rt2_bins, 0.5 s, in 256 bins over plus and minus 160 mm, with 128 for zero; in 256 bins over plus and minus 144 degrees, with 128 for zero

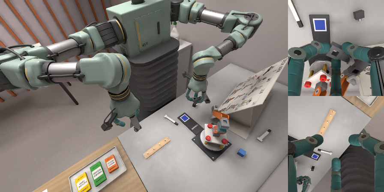R 399 -325 315, 0 0 -100, -100 0 0, 50, tips 0 -33 146, 29 16 146, -29 17 146. L 392 54 160, 0 1 -100, -49 87 1, 23, tips 0 20 146, 16 -10 145, -17 -10 146. Base. Camera 675 -383 725, -63 30 -72, 56 82 -14

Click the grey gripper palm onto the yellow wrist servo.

0 128 128 128 128 128 128 165 128 128 128 128 128 128 128 128 128 182 154 152 128 127 171 240 128 128 128 128 128 128 127 129 128 128 128 128
